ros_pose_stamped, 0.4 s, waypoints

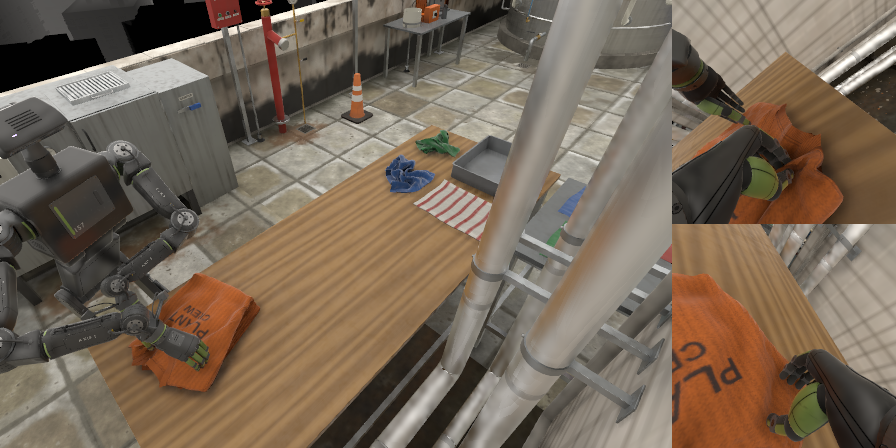R 558 -164 72, -5 -3 -100, 95 29 -6, 51, tips 15 14 125, 21 80 125, 4 80 125, -13 80 122, -27 82 109. L 386 -179 41, 0 -1 -100, -96 29 0, 1, tips 16 -43 122, 21 -59 125, 4 -58 125, -13 -56 122, -27 -55 109. Base. Camera 1216 -457 1113, -33 65 -68, 91 42 -4
right_pose: {position: {x: 0.5582, y: -0.1644, z: 0.0720}, orientation: {x: -0.593, y: -0.804, z: 0.028, w: 0.013}}
right_gripper: {position: 0.0507}
right_thumb: {thumb_x: 0.0145, thumb_y: 0.0144, thumb_z: 0.1246}
right_index: {index_x: 0.0214, index_y: 0.0800, index_z: 0.1254}
right_middle: {middle_x: 0.0040, middle_y: 0.0802, middle_z: 0.1254}
right_ring: {ring_x: -0.0127, ring_y: 0.0798, ring_z: 0.1219}
right_little: {little_x: -0.0270, little_y: 0.0819, little_z: 0.1088}
left_pose: {position: {x: 0.3863, y: -0.1795, z: 0.0415}, orientation: {x: 0.595, y: -0.804, z: 0.005, w: 0.002}}
left_gripper: {position: 0.0009}
left_thumb: {thumb_x: 0.0161, thumb_y: -0.0426, thumb_z: 0.1224}
left_index: {index_x: 0.0206, index_y: -0.0591, index_z: 0.1254}
left_middle: {middle_x: 0.0036, middle_y: -0.0579, middle_z: 0.1250}
left_ring: {ring_x: -0.0129, ring_y: -0.0558, ring_z: 0.1223}
left_little: {little_x: -0.0273, little_y: -0.0551, little_z: 0.1094}
base: {forward: 0.0000, left: 0.0000, turn_left: 0.000}

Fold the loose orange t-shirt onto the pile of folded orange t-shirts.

right_pose: {position: {x: 0.5581, y: -0.1636, z: 0.0626}, orientation: {x: -0.593, y: -0.805, z: 0.028, w: 0.013}}
right_gripper: {position: 0.0519}
right_thumb: {thumb_x: 0.0146, thumb_y: 0.0135, thumb_z: 0.1245}
right_index: {index_x: 0.0214, index_y: 0.0807, index_z: 0.1254}
right_middle: {middle_x: 0.0040, middle_y: 0.0808, middle_z: 0.1253}
right_ring: {ring_x: -0.0127, ring_y: 0.0804, ring_z: 0.1218}
right_little: {little_x: -0.0269, little_y: 0.0825, little_z: 0.1087}
left_pose: {position: {x: 0.3861, y: -0.1794, z: 0.0402}, orientation: {x: 0.595, y: -0.803, z: 0.004, w: 0.003}}
left_gripper: {position: 0.0000}
left_thumb: {thumb_x: 0.0185, thumb_y: -0.0670, thumb_z: 0.1102}
left_index: {index_x: 0.0198, index_y: -0.0424, index_z: 0.1188}
left_middle: {middle_x: 0.0041, middle_y: -0.0503, middle_z: 0.1218}
left_ring: {ring_x: -0.0126, ring_y: -0.0531, ring_z: 0.1213}
left_little: {little_x: -0.0272, little_y: -0.0551, little_z: 0.1094}
base: {forward: 0.0001, left: -0.0001, turn_left: 0.000}
